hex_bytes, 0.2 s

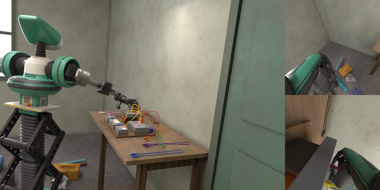R -9 424 1813, 42 36 -83, 90 -5 43, 3, tips 14 34 105, 18 58 109, 7 45 63, -10 43 56, -22 42 51. L -858 267 1988, 30 95 -2, -7 0 -100, 10, tips 18 -29 106, 18 -64 108, 6 -43 74, -10 -40 66, -21 -39 60. Base. Camera 545, 2 16 99, 100 -9 0

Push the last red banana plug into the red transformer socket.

800800800800800800DD181A7A88057F38567F38007F083E8017E98377F680481C800800800800800800E54800800800800800800800800800800800800800800800800800800
